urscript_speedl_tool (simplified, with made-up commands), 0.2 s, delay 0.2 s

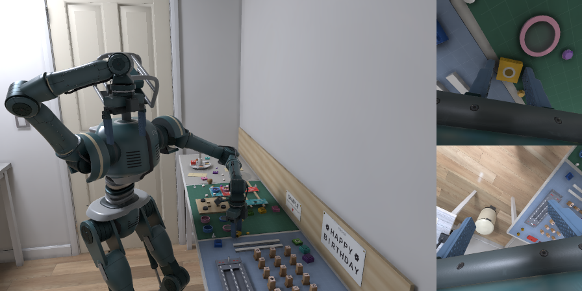R -272 238 939, 0 100 0, 57 0 82, 110. L 77 735 1230, 0 100 0, 49 0 87, 43. Base. Camera 1551, 0 27 96, 100 0 0

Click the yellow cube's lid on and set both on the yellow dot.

right: speedl(in_tool([0.000, 0.000, 0.000, 0.00, 0.00, 0.00]), a=5)
right: rq_move(0)
left: speedl(in_tool([0.000, 0.000, 0.000, 0.00, 0.00, 0.00]), a=5)
left: rq_move(254)
set_base([0.000, 0.000, 0.00])
